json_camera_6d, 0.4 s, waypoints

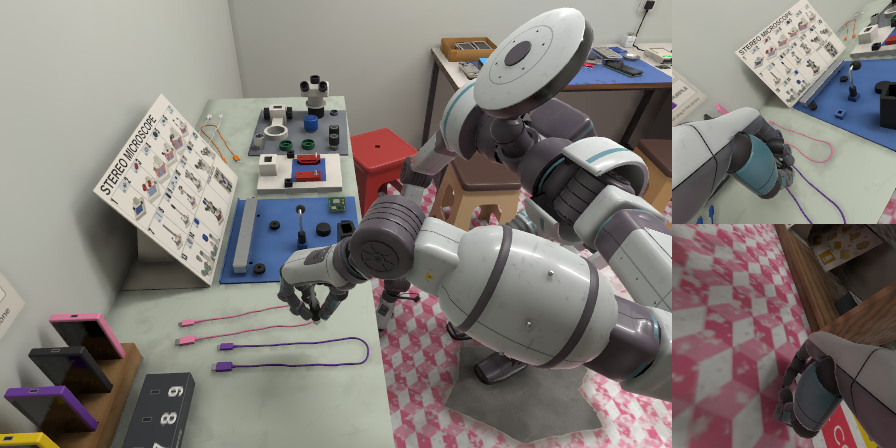R 184 445 1708, -4 62 79, -58 63 -52, 0, tips 24 45 133, 27 71 135, 9 55 84. L -34 145 698, 0 76 65, 94 22 -26, 5, tips 21 -44 152, 34 -68 154, 9 -71 154. Base. Camera 1478, -1 -76 -65
{"right": {"position": [0.184, 0.445, 1.708], "rotation": [0.815, 0.477, -0.330, -0.579, 0.625, -0.524], "gripper": 0.000, "thumb": [0.024, 0.045, 0.133], "index": [0.027, 0.071, 0.135], "middle": [0.009, 0.055, 0.084]}, "left": {"position": [-0.034, 0.145, 0.698], "rotation": [0.343, -0.614, 0.711, 0.939, 0.220, -0.263], "gripper": 0.005, "thumb": [0.021, -0.044, 0.152], "index": [0.034, -0.068, 0.154], "middle": [0.009, -0.071, 0.154]}, "base": [0.000, 0.000, 0.000]}

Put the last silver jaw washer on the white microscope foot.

{"right": {"position": [0.213, 0.424, 1.702], "rotation": [0.801, 0.583, -0.135, -0.588, 0.723, -0.362], "gripper": 0.000, "thumb": [0.025, 0.047, 0.132], "index": [0.028, 0.068, 0.134], "middle": [0.009, 0.055, 0.084]}, "left": {"position": [-0.034, 0.145, 0.697], "rotation": [0.343, -0.614, 0.711, 0.939, 0.220, -0.263], "gripper": 0.000, "thumb": [0.024, -0.067, 0.144], "index": [0.030, -0.055, 0.149], "middle": [0.008, -0.057, 0.147]}, "base": [0.000, 0.000, 0.000]}
